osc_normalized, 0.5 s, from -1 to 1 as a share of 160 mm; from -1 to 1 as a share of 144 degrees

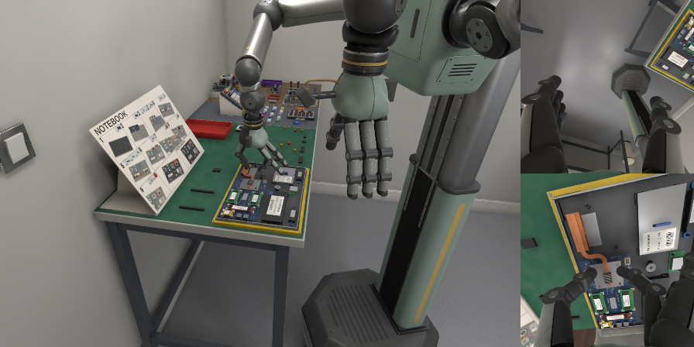R 478 -138 71, -2 -4 -100, -90 44 0, 29, tips 0 -25 145, 23 102 129, 0 21 146, -23 100 132. L 397 363 358, 0 0 -100, 1 -100 0, 126, tips 0 76 145, 23 -74 147, 0 -74 147, -23 -74 147. Base. Camera 615 798 620, -14 -84 -52, -99 17 0

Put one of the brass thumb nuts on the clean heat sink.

[-0.356, -0.611, 0.010, 0.005, -0.004, -0.140, 0.65, 0.000, 0.007, 0.003, 0.000, 0.001, 0.006, 0.000, -0.006, 0.000, 0.000, -0.007, 0.006, -0.001, -0.005, 0.002, 0.000, 0.000, 0.000, -1.00, 0.000, 0.000, 0.000, 0.000, 0.000, 0.000, 0.000, 0.000, 0.000, 0.000, 0.000, 0.000, 0.000, 0.000, 0.000]
